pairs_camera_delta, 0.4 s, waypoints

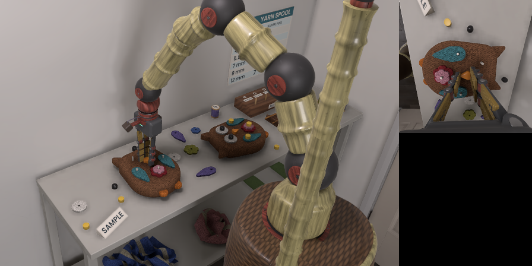R -181 86 1562, -8 80 59, -68 -47 56, 26. Base. Camera 1085, 7 -80 -59

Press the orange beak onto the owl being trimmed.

position x=+0 y=+3 z=+3 rotation rx=-0.1 ry=+0.0 rz=+0.0 grip=+15 | base forward=+0 left=+0 turn_left=+0.0
